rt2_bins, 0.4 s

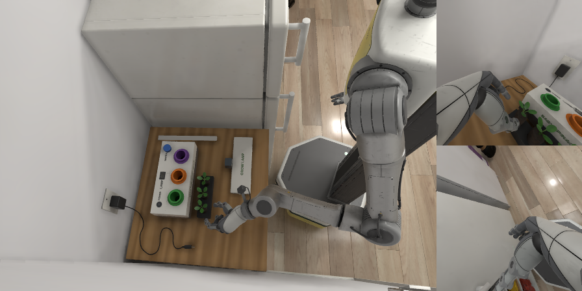R 117 -188 803, 81 51 -29, 8 -58 -81, 104, tips 9 -10 133, 25 112 135, 7 113 135, -11 113 131. L 402 548 983, 78 -8 -63, -8 -100 3, 30, tips 13 -18 134, 16 -83 135, 7 -47 80, -11 -44 72. Base. Camera 182 645 2046, 27 -30 -92, -90 -41 -13

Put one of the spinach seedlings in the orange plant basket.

0 128 128 128 128 128 128 0 128 128 128 128 128 128 128 128 128 128 128 128 155 124 106 129 122 128 187 128 126 128 128 129 127 128 128 128 128 128 128 128 128 128
